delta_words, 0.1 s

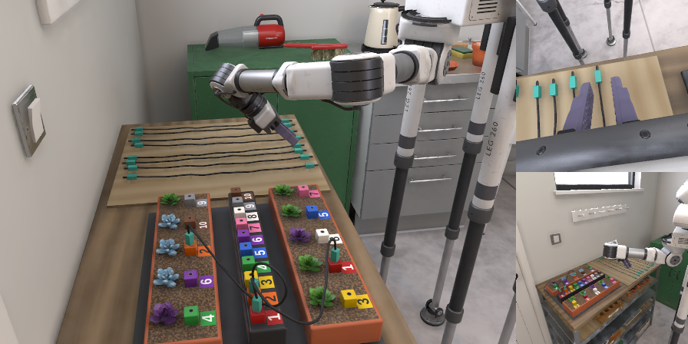R 80 505 1090, 70 71 8, 16 -4 -99, 24. Base. Camera 609, -1 48 87, 100 1 0

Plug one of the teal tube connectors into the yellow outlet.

R right 8 down 34 away 13 tipaway 2 cw 1 tipright 4 B500500500
